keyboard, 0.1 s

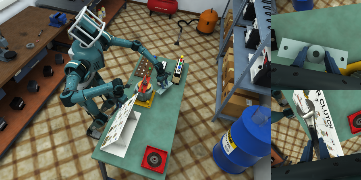R -68 1050 762, 0 100 0, 86 0 -50, 17. L 332 1315 1190, 36 87 -33, -68 1 -74, 46. Base. Camera 2150, 3 76 65, 100 -4 0

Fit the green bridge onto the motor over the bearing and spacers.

R> x17 L> a6 r27 s4 q1 x10
